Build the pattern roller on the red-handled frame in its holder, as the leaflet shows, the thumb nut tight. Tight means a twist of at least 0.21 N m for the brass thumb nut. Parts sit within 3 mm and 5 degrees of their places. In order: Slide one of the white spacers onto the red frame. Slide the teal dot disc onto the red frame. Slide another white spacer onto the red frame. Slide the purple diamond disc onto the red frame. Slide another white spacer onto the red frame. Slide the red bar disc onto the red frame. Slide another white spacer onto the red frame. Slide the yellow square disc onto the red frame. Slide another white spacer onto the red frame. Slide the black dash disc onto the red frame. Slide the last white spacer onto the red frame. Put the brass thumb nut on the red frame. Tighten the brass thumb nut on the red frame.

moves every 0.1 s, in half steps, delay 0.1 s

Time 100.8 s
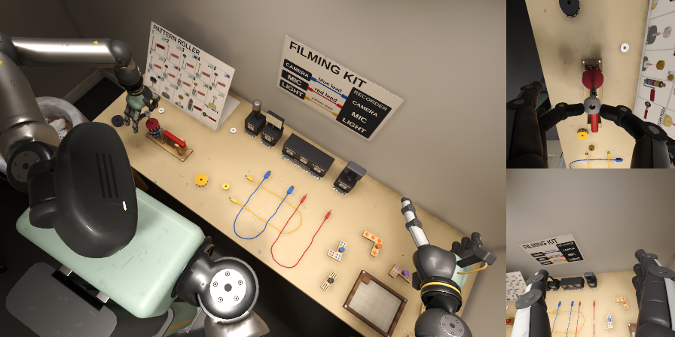C567 R603657283538539584586520453126t500425645i523574647m500574647r477574647e529657169 L410760410500600500566500575019t500521629i523422645m500484631r477422645e350657383

L496502502
L494504504
L494504504
L494504504
L494506504
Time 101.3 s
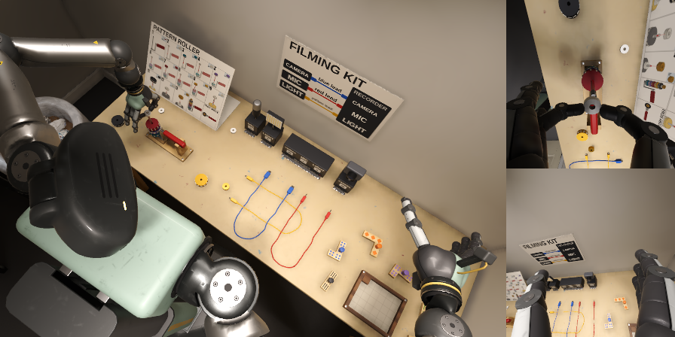C567 R603657283538539584586520453126t500425645i523574647m500574647r477574647e529657169 L410761411500600500566500575019t500521629i523422645m500484631r477422645e350657383

L494506504
L494504504
L496506502
L498508500
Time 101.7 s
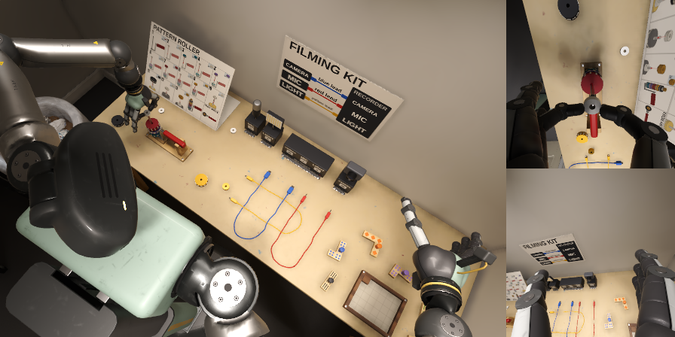C567 R603657283538539584586520453126t500425645i523574647m500574647r477574647e529657169 L409762412500600500566500575019t500521629i523422645m500484631r477422645e350658383

L500508500
L498508498
L498508498
hold
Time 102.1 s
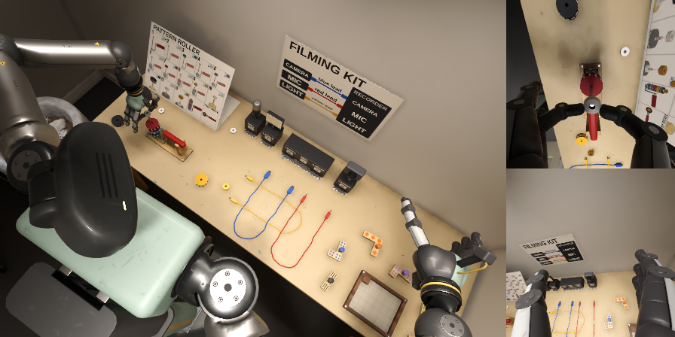C567 R603657283538539584586520453126t500425645i523574647m500574647r477574647e529657169 L409764412500600500566500575019t500521629i523422645m500484631r477422645e350658384

hold
hold
L500510498
L500522498
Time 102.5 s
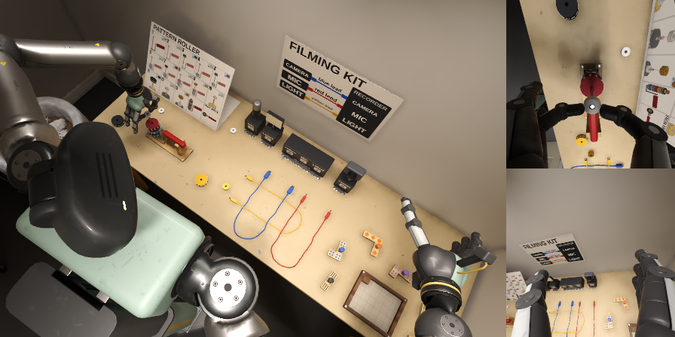C567 R603657283538539584586520453126t500425645i523574647m500574647r477574647e529657169 L408765412500600500566500575019t500521629i523422645m500484631r477422645e350659384

L500540498e504532504
L500554498
L498552496
L500542498t500496498m500507497
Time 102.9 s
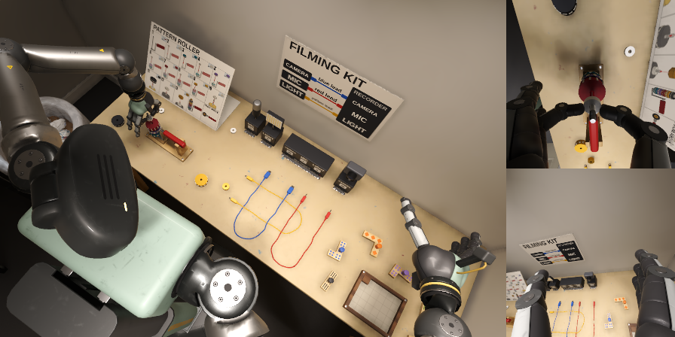C567 R602657283538539584586520453126t500425645i523574647m500574647r477574647e529659169 L408773412500600500566500575019t500521629i523422645m500484631r477422645e352664385

L500532498t500499499m500502499
L500520498t500501500m500499500
L500508498
L498502498t500502500m500499500
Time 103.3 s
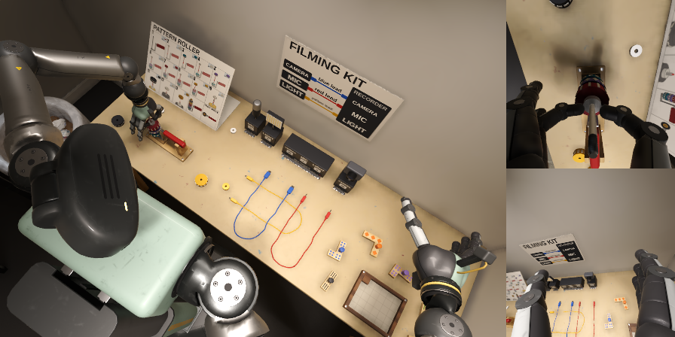C567 R603657283538539584586520453126t500425645i523574647m500574647r477574647e529658169 L409780412500600500566500575020t500522629i523422645m500484631r477422645e354667386

L498500498m500498500
Lt500504500i500498499m500496500r500498499
L498496498t500506500i500487493m500492500r500488493
L498480498t500504500i500482489r500483491
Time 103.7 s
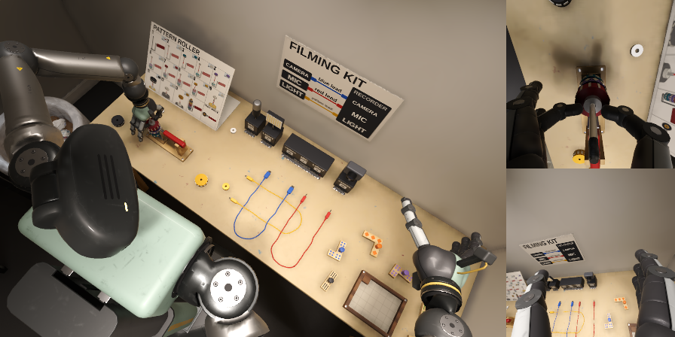C567 R603657283538539584586520453126t500425645i523574647m500574647r477574647e529658169 L409781412500600500566500575025t500524629i523421645m500481631r477421645e354667386

L498456498t500502500i500482488r500484490
L504424494500504500500i500488491r500487491
L515404483502512504500i500492494r500495496
L542432456508528508500r500493493
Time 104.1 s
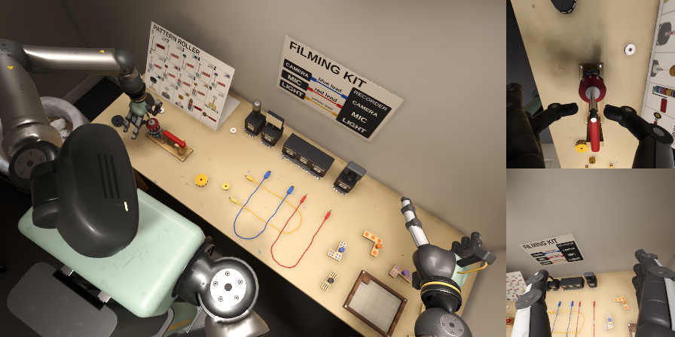C567 R602657283538539584586520453126t500425645i523574647m500574647r477574647e529658169 L409769411500600501568500574034t500527629i523401632m500475631r477403634e351664384

L567486429511544515500i500498498m500499500r500496496e570482537
L582520416515554517500t500504501m500496500r500496496e610492551
L586532414517556515500t500507501i500499499m500492501r500498498
L580540411517554513500t500510505i500496496m500490505
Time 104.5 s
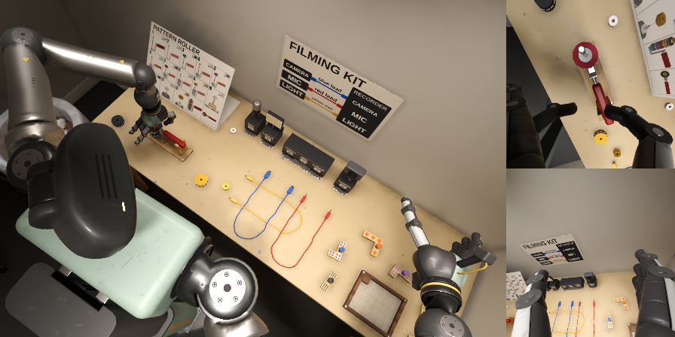C567 R603657283538539584586520452126t500425645i523574647m500574647r477574647e529658169 L424766397491599512588502548038t500529629i523401632m500473631r477402633e364660391

L580542411520554509500t500512510i500496496m500489510
L576550415520554507500t500509511m500490511r500498498
L572558417520552505500i500498498e664556495
L572566419520550503500t500502504e665566475
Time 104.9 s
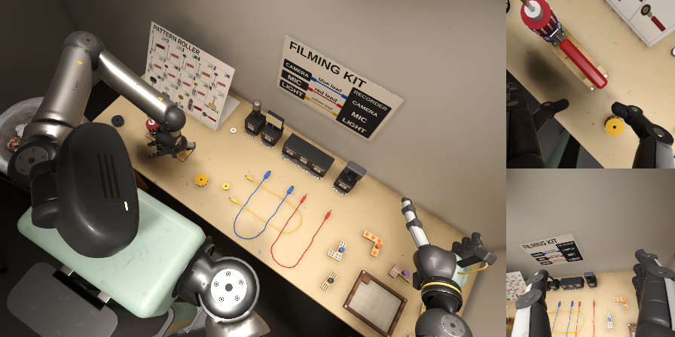C567 R603657283538539584586520452126t500425645i523574647m500574647r477574647e529658169 L442777379492595530599505509064t500541639i523400632m500459642r477403634e396667397

L567568425518548501500r500497498e646572458
L557566434516542501500e630560450
L544558448512534499500r500496497e604542449
L530544465508522498500t500500499r500495496e568532457
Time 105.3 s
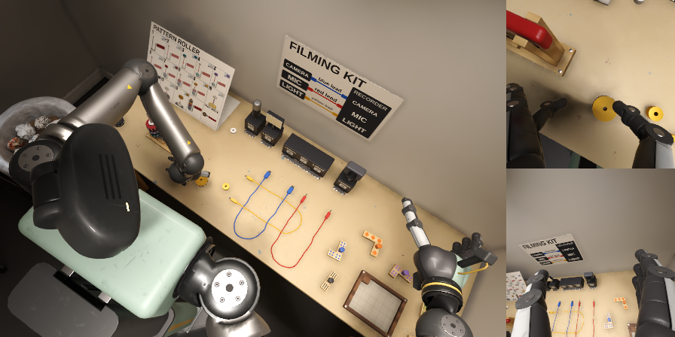C567 R603657283538539584586520452126t500425645i523574647m500574647r477574647e529658169 L456791364503590542597508477067t500543642i523401632m500458643r477402633e428681389

L515532479506514498500t500501500
L507520488
L500510496
L498504500
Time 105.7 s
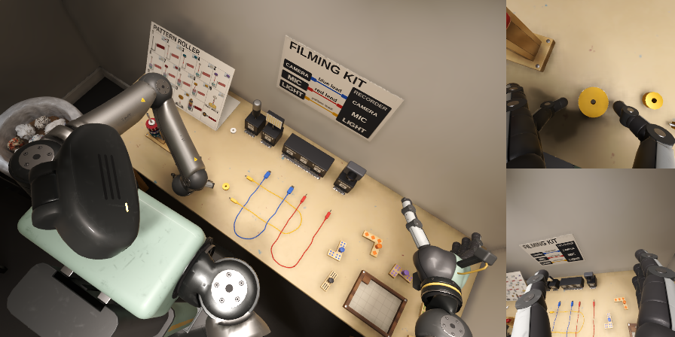C567 R603657283538539584586520453126t500425645i523574647m500574647r477574647e529658169 L460797360508589545594508468067t500543642i523401632m500458644r477398629e438687382

hold
hold
hold
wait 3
L496500500
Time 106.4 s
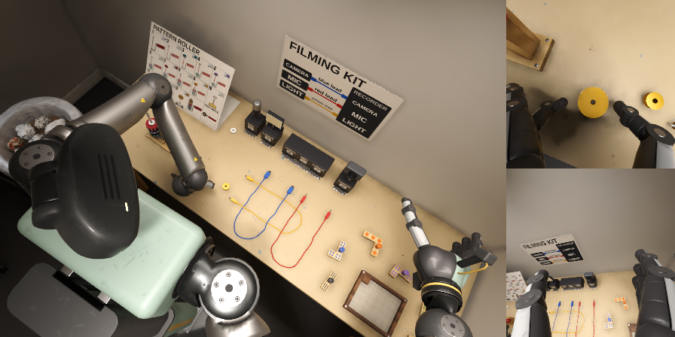C567 R603657283538539584586520453126t500425645i523574647m500574647r477574647e529658169 L460798360508589545595508468068t500544642i523401632m500458644r477397629e438687382

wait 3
L498514502
L500530504t500498497m500502498
L500532502t500494492m500505493
L500522500t500491488m500508489
